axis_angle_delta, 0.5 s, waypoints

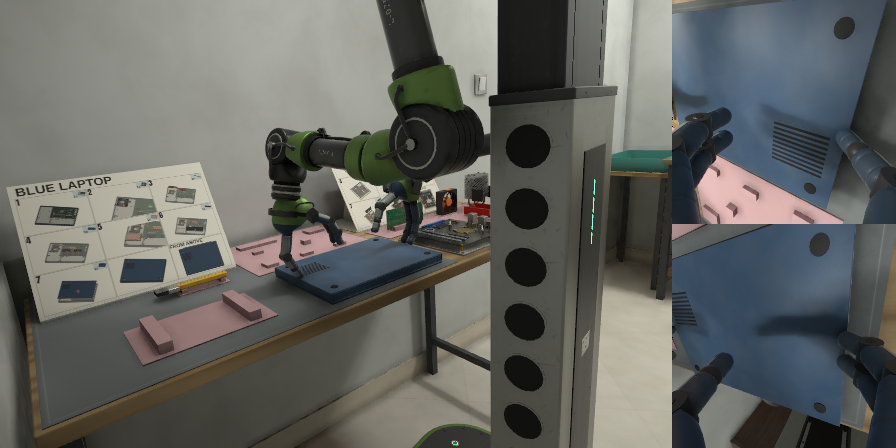R 262 -51 62, 8 45 -89, -17 -88 -45, 97, tips 0 -57 145, 12 57 146, -12 57 146. L 302 168 63, -10 -44 -89, 16 88 -45, 97, tips 0 58 145, 12 -56 146, -12 -55 146. Base. Camera -351 770 343, 68 -69 -24, -73 -68 -9

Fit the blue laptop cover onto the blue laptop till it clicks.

right position: 0.0 0.3 0.4; rotation: 0.97 -0.19 -0.18 1.1; gripper: 9.5; thumb: 0.0 0.0 0.0; index: 0.0 -0.3 0.1; middle: 0.0 -0.1 0.0
left position: -0.2 -0.4 0.3; rotation: -0.99 0.06 -0.12 1.0; gripper: 9.5; thumb: 0.0 -0.1 0.0; index: 0.0 0.0 0.0; middle: 0.0 -0.1 0.0
base: 0.0 0.0 0.0
